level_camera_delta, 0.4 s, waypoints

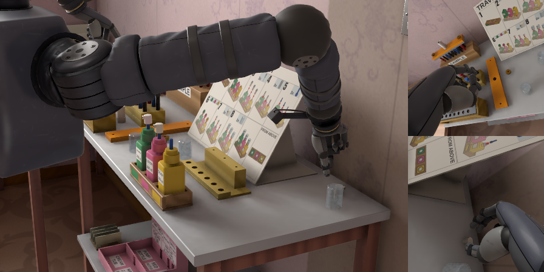R 287 521 1259, 21 98 3, 18 -7 98, 27, tips 15 25 124, 23 68 126, 6 68 125, -10 40 66, -21 39 60. L -271 338 1568, -1 100 -1, -75 -2 -66, 0, tips 33 -78 95, 29 -110 121, 5 -41 64, -10 -38 59, -22 -37 55. Base. Camera 1413, 0 34 94, 100 -1 0

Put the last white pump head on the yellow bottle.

R535529508495519500501t500500500i500500500m500499500r500500500l500500500 L500500500500500500500t501499500m500500500r500500500l500500500 B500500500
